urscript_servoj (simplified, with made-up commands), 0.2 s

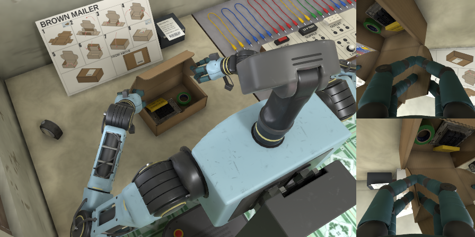R joints 27 56 -49 127 33 -50 -47, 488 -114 152, 63 43 -65, -43 89 17, 0, tips 19 -2 129, 19 7 130, -19 4 130, -19 -9 131. L joints 6 42 -23 127 36 -59 -70, 489 131 154, 63 -44 -64, 45 88 -16, 0, tips 19 5 129, 19 -5 129, -19 -3 129, -19 11 132. Torso joints 757. Base. Camera -136 338 1098, 43 -27 -86, -48 -88 3
right: servoj([0.4751, 0.9836, -0.8594, 2.2243, 0.5827, -0.8806, -0.8125])
right: rq_move(255)
right: set_thumb([0.019, -0.002, 0.129])
right: set_index([0.019, 0.007, 0.130])
right: set_middle([-0.019, 0.004, 0.130])
right: set_ring([-0.019, -0.009, 0.131])
left: servoj([0.1072, 0.7296, -0.4052, 2.2248, 0.6361, -1.0320, -1.2139])
left: rq_move(255)
left: set_thumb([0.019, 0.005, 0.129])
left: set_index([0.019, -0.005, 0.129])
left: set_middle([-0.019, -0.003, 0.129])
left: set_ring([-0.019, 0.011, 0.132])
set_torso([0.757])
set_base([0.000, 0.000, 0.0000])

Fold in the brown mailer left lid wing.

right: servoj([0.3287, 0.8041, -0.8535, 2.2727, 0.1315, -1.0382, -0.4725])
right: set_thumb([0.018, 0.015, 0.119])
right: set_index([0.019, -0.021, 0.111])
right: set_middle([-0.019, -0.023, 0.111])
right: set_ring([-0.019, 0.021, 0.111])
left: servoj([-0.0194, 0.5179, -0.4582, 2.2872, 0.1766, -1.0623, -0.9318])
left: set_thumb([0.019, -0.012, 0.119])
left: set_index([0.019, 0.021, 0.112])
left: set_middle([-0.019, 0.022, 0.112])
left: set_ring([-0.019, -0.024, 0.110])
set_torso([0.758])
set_base([0.000, 0.000, -0.0002])
